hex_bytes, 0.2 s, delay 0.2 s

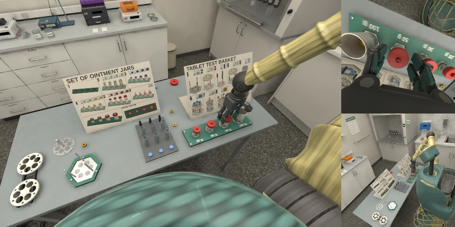R 297 640 492, 0 100 -1, -91 -1 -41, 63. Base. Head -20 51. Camera 1602, 0 78 62, 100 0 0

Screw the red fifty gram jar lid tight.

8028038008027F77F8E58800800800800800
